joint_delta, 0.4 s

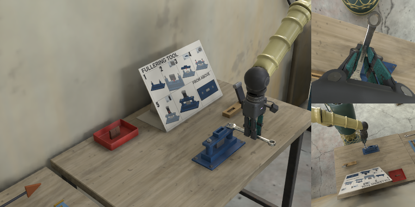R joints 140 16 56 118 -50 -61 92, 549 61 106, 0 -3 -100, 28 96 -3, 17. Torso joints 455. Base. Camera 222 1330 988, 44 -74 -50, -87 -48 -5

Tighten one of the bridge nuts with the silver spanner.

R498504504502499515498490 B500500500
